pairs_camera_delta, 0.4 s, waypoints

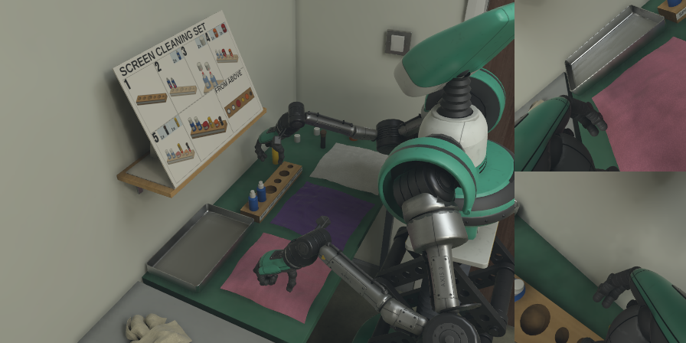R 48 -43 1635, 14 72 68, -87 -24 44, 47, tips 15 16 124, 24 77 125, 7 77 125, -10 40 66, -21 39 60. L 52 282 1237, 7 81 58, 87 24 -43, 47, tips 15 -16 124, 24 -77 125, 7 -78 125, -10 -40 66, -22 -39 60. Base. Camera 1029, -5 -82 -57

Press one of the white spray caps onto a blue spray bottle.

R: position x=+25 y=-38 z=+52 rotation rx=-1.8 ry=+0.9 rz=+2.2 grip=+1 thumb thumb_x=+0 thumb_y=+0 thumb_z=+0 index index_x=+0 index_y=+0 index_z=+0 middle middle_x=+0 middle_y=+0 middle_z=+0 ring ring_x=+0 ring_y=+0 ring_z=+0 little little_x=+0 little_y=+1 little_z=+0 | L: thumb thumb_x=+0 thumb_y=+0 thumb_z=+0 index index_x=+0 index_y=-1 index_z=+0 middle middle_x=+0 middle_y=+0 middle_z=+0 ring ring_x=+0 ring_y=+0 ring_z=+0 little little_x=+0 little_y=+0 little_z=-1 | base forward=+0 left=+0 turn_left=+0.0
